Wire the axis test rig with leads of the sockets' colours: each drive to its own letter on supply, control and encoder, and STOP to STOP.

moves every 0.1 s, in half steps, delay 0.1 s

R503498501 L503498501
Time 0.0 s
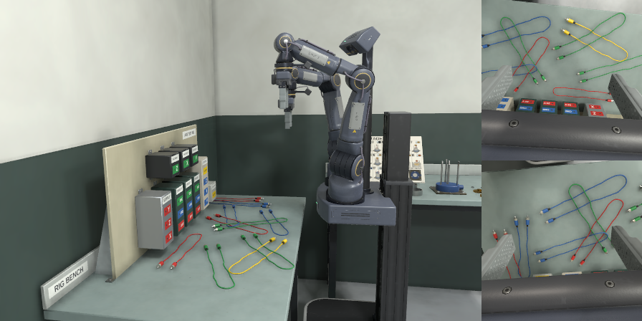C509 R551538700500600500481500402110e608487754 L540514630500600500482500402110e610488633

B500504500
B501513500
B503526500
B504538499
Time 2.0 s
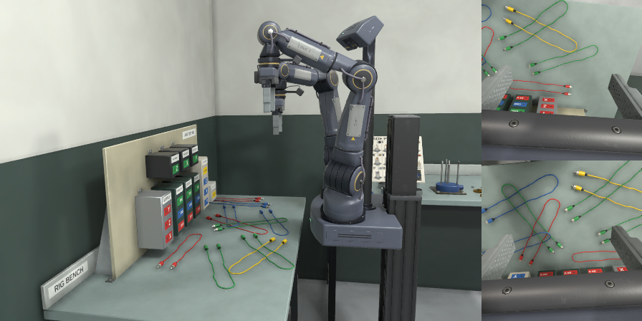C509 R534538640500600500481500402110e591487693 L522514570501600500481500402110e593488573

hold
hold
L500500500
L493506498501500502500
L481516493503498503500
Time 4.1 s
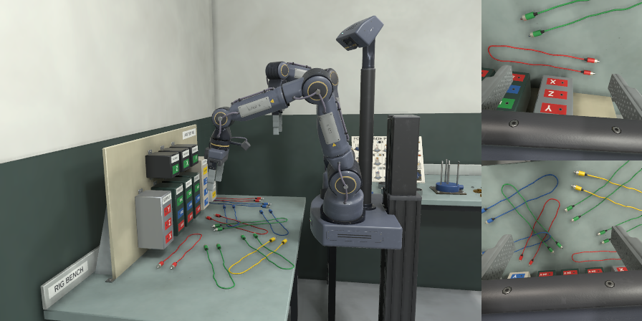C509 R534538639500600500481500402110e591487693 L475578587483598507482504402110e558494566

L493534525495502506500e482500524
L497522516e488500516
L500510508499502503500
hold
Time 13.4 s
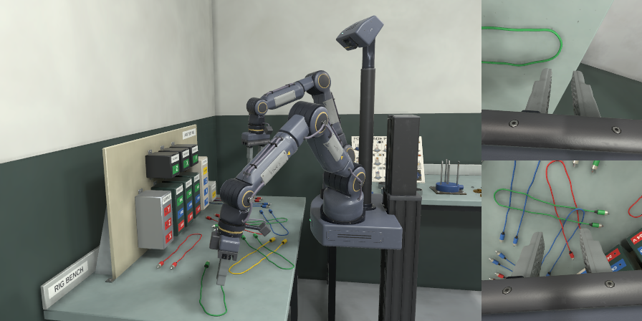C509 R509577659494599510414500449026e578491686 L484619494479598499507500400022e547518537

R453616544508550504500
R454616540508548504500
R457614536507546502500
R465614534505544503500
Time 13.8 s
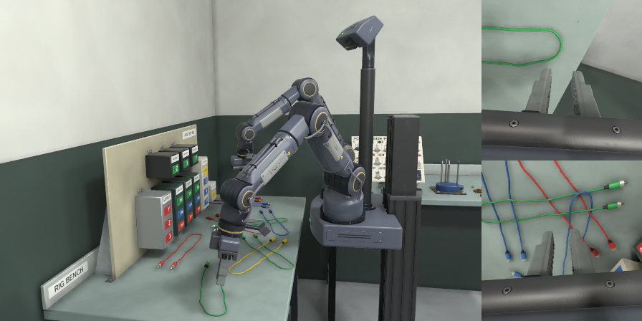C509 R500599666497599517402501480018e566496678 L484618494479598499507500400022e547518537

R473604527505538503500
R486588515505532503500
R494572508503524501500
R499540504501512502500
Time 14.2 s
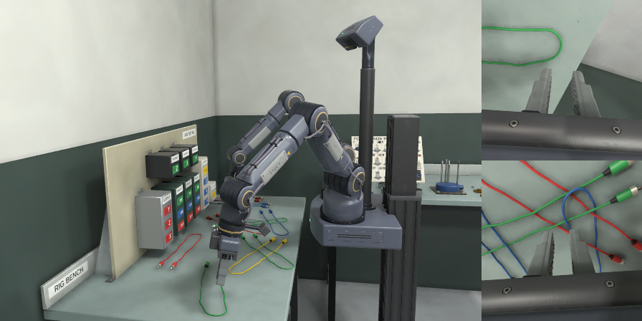C509 R494622671502598521400500509018e550511669 L484619494479598499507500400022e547518537

R503514503500504500500
hold
R502498499
R500502500
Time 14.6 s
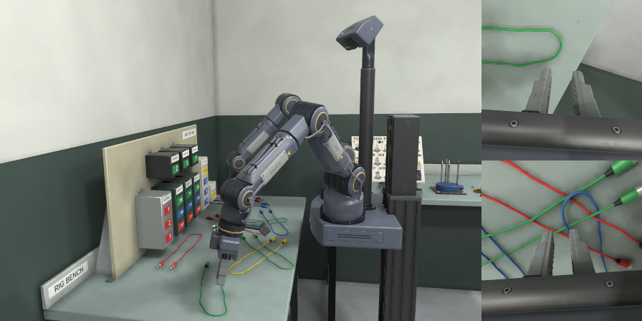C509 R494624671503598521401500511018e549512668 L484618494479598499507500400022e547518537

R501526504
R501550510
R502556512
R501548510
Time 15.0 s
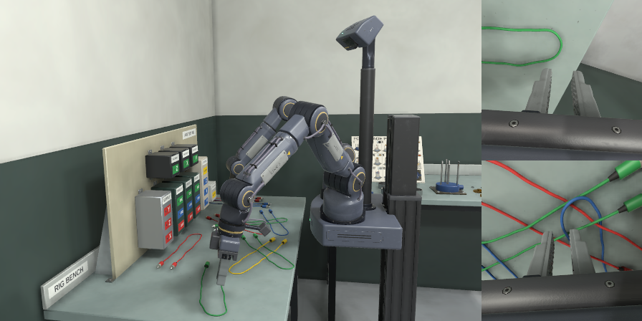C509 R494633673503598521401500511018e545517667 L484619494479598499507500400022e547518537

R502538508
R502530508
R502518506
hold
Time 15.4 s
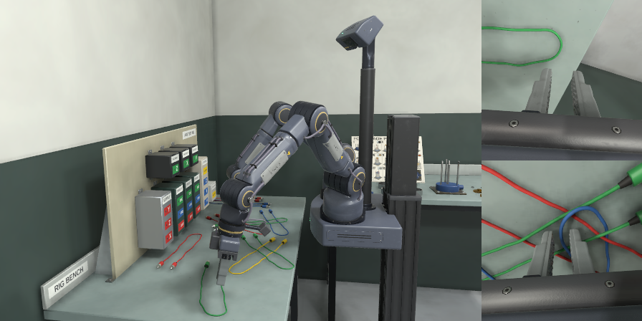C509 R494640674503598521401500511018e541521667 L484619494479598499507500400022e547518537

hold
R503498501501498502497
hold
R503498501500500500500
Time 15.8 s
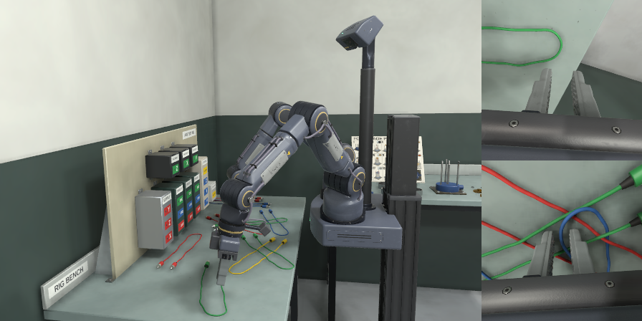C509 R494640674502598521401500510018e542521666 L484618494479598499507500400022e547518537

hold
R503500501500500500497
hold
R503498501500500500497
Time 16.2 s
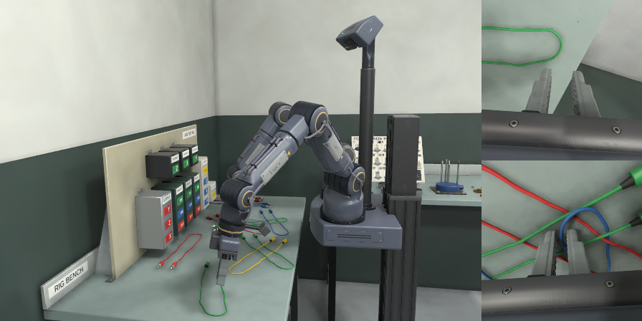C509 R494640674502598521401500510012e542521666 L484619494479598499507500400022e547518537

hold
R501498502498500501497
hold
hold
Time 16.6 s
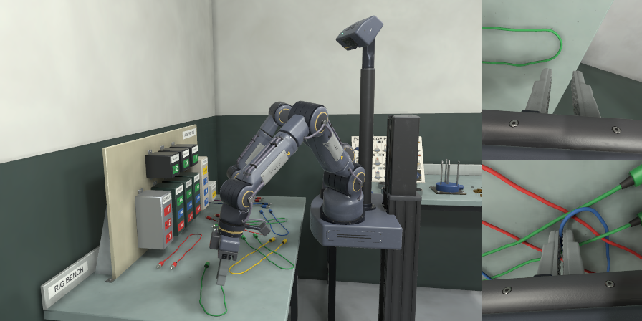C509 R494640674502598520401500510003e541521667 L484618494479598499507500400022e547518537

hold
hold
R503498501500500500506
hold
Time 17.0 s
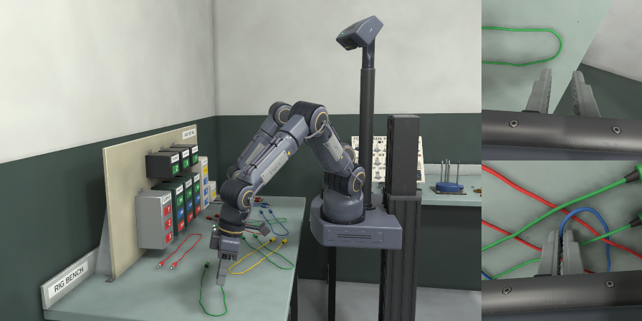C509 R494640674502598520401500510003e542521667 L484619494479598499507500400022e547518537

R504498501
hold
R503498501
hold
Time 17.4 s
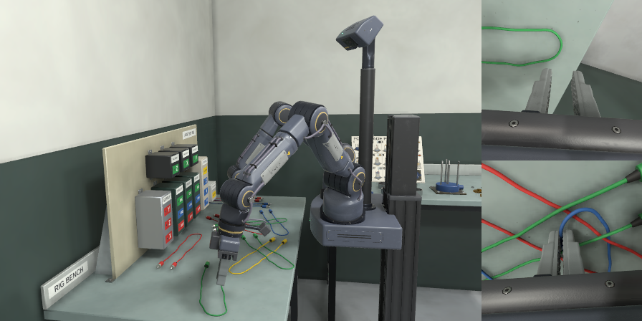C509 R495640674502598521401500510004e542520667 L484619494479598499507500400022e547518537

hold
hold
hold
R486480496500484500500
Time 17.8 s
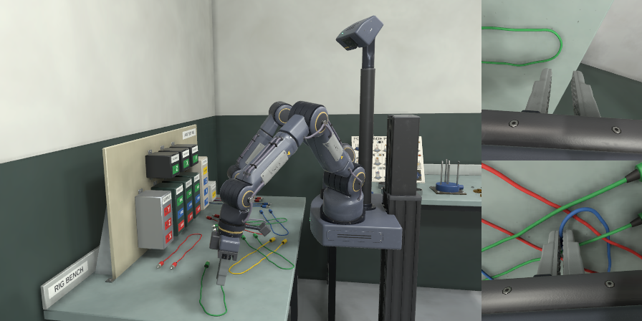C509 R495640674502598521401500510004e542520667 L484619494479598499507500400022e547518537

R469460489500466500500
R446460481500448500500
R425472475500432500500
R410486474500428500500
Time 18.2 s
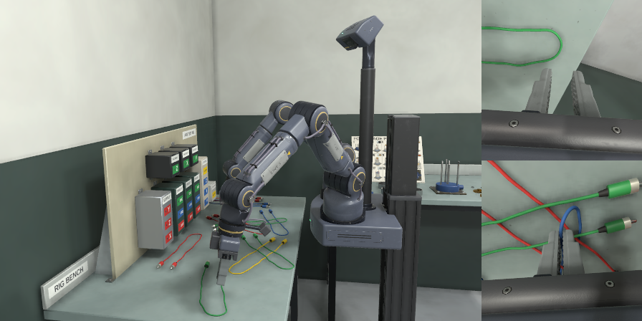C509 R483632670495598520404501473004e541520670 L485618494479598499507500400022e547518537

R404496475499430503500
R406508479499430503500
R416518480498432501500
R437530486500444500500
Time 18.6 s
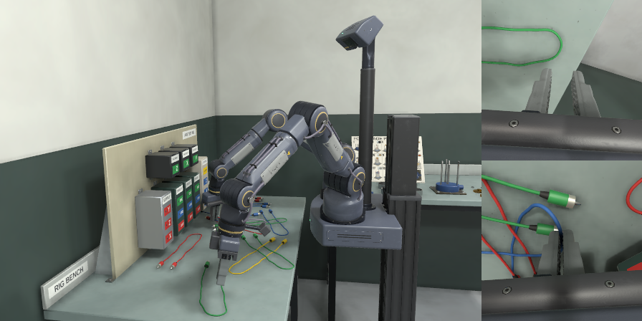C509 R463634665486598515430500429004e533531675 L484618494479598499507500400022e547518537

R458538492501460502500
R482526495499480503500
hold
R503498501
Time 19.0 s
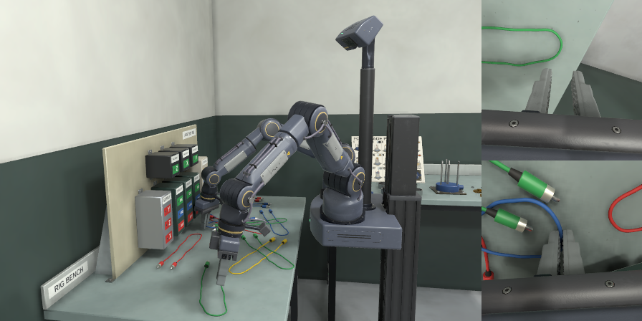C509 R457640664483598511444500417004e529538677 L484619494479598499507500400022e547518537

hold
hold
R503498501500500500519
hold
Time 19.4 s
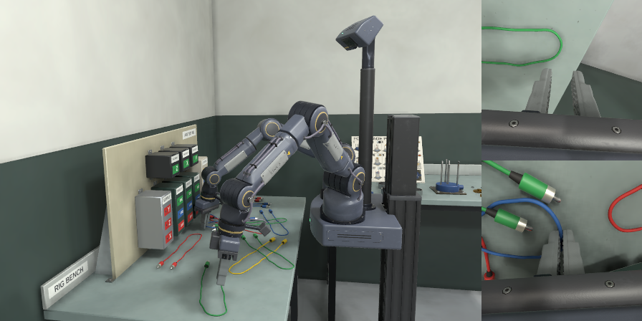C509 R457639664483598511444500417004e529537677 L484618494479598499507500400022e547518537

hold
hold
hold
hold
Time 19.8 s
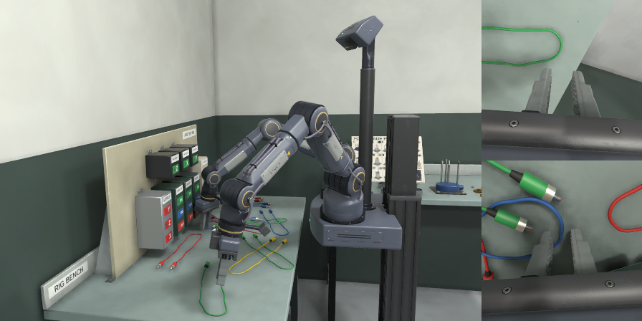C509 R457639664483598511444500417023e529537677 L484619494479598499507500400022e547518537

hold
R506478498
R511450495
R515426493
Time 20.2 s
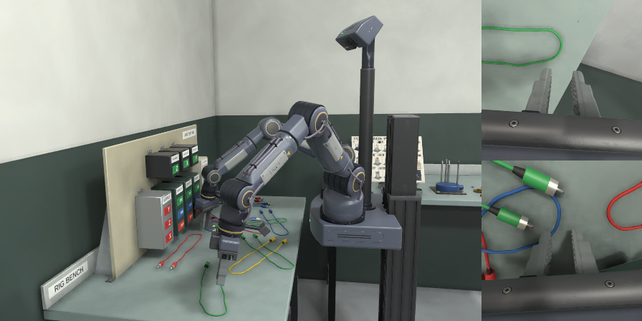C509 R458635663483598511444500417023e531534677 L484619494479598499507500400022e547518537

R517418493
R515424493
R513440494
R508464498
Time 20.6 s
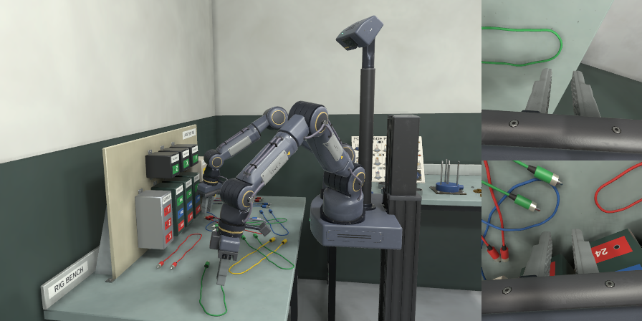C509 R460620661482598511444500417023e535526677 L485618494479598499507500400022e547518537

hold
hold
hold
hold
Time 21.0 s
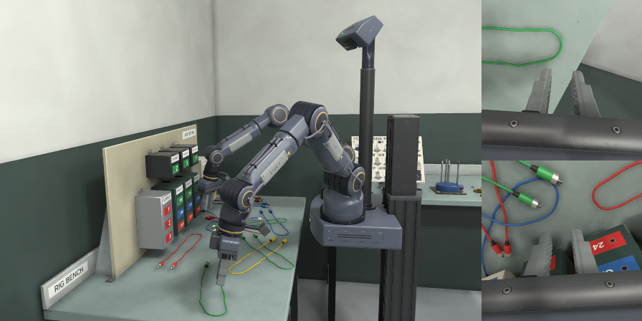C509 R461618661483598511444500417023e537523677 L484619494479598499507500400022e547518537

R503498501
hold
hold
hold
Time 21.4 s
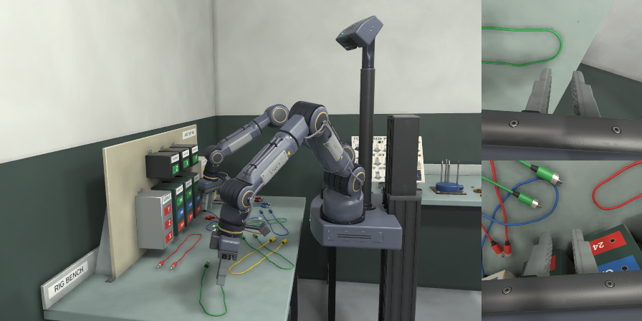C509 R461617661483598511444500417023e537523677 L484619494479598499507500400022e547518537

hold
hold
hold
hold
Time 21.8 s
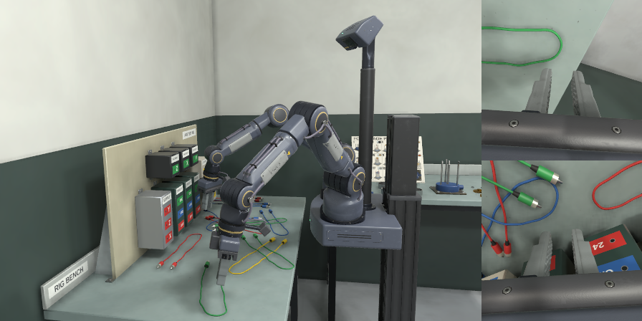C509 R461617661483598511444500417023e537523677 L484618494479598499507500400022e547518537

hold
hold
hold
hold
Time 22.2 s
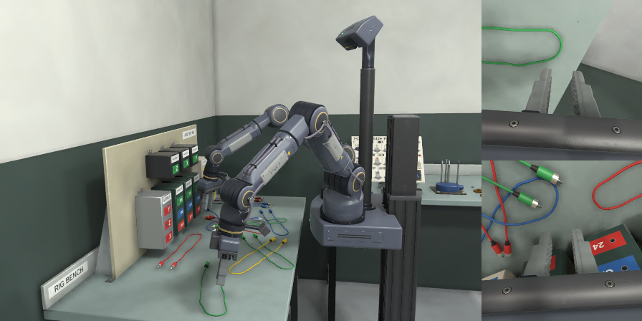C509 R461617661483598511444500417023e537523677 L484618494479598499507500400022e547518537

hold
hold
hold
hold
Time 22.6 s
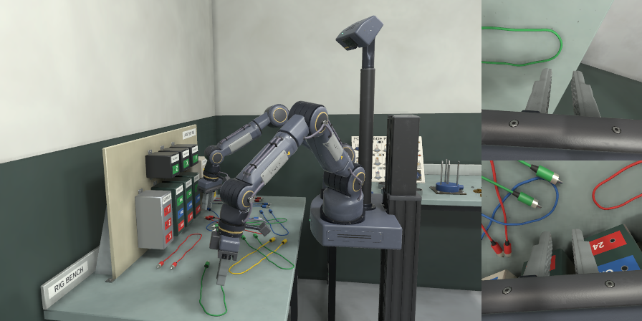C509 R461617661483598511444500417023e537523677 L484619494479598499507500400022e547518537

hold
hold
hold
hold
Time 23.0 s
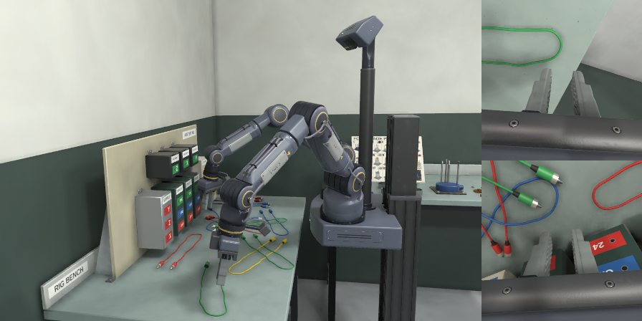C509 R461617661483598511444500417023e537523677 L484618494479598499507500400022e547518537

hold
hold
hold
hold
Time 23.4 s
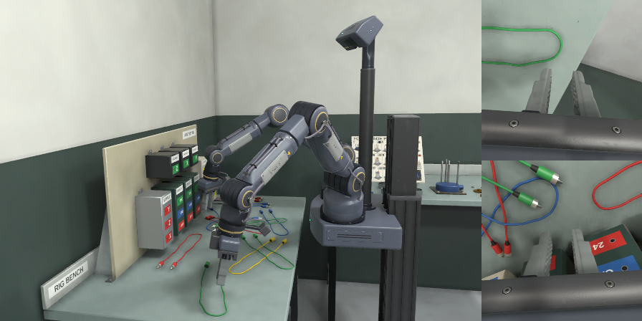C509 R461617661483598511444500417023e537523677 L484618494479598499507500400022e547518537

hold
hold
hold
hold
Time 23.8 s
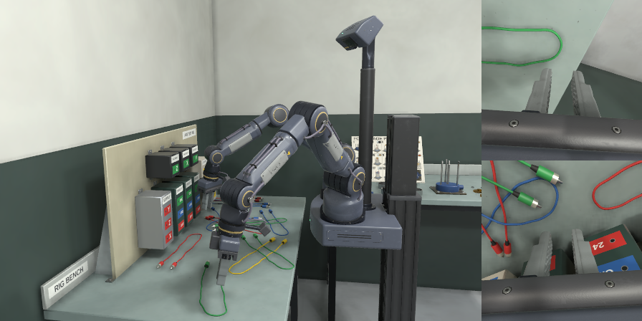C509 R461617661483598511444500417023e537523677 L484619494479598499507500400022e547518537

hold
hold
hold
hold
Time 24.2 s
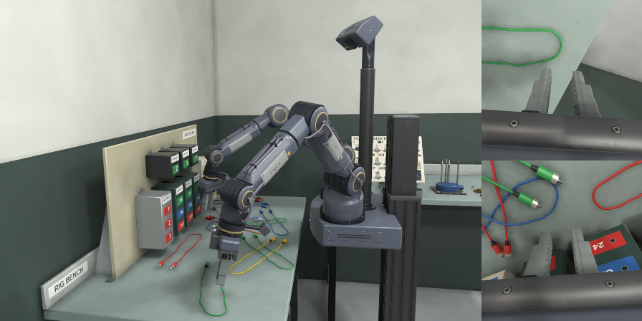C509 R461617661483598511444500417023e537523677 L484618494479598499507500400022e547518537

hold
hold
hold
hold
